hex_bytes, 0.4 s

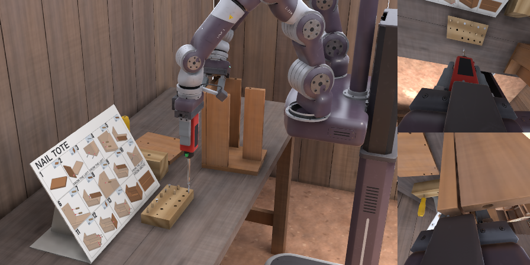R 41 668 1727, -17 85 -51, 95 0 -31, 45. L -27 648 1367, -2 100 0, 36 1 93, 46. Base. Camera 1663, 0 42 91, 100 0 0

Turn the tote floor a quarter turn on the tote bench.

7FA7F7804800814802FFF8008008008008008009DA800800800
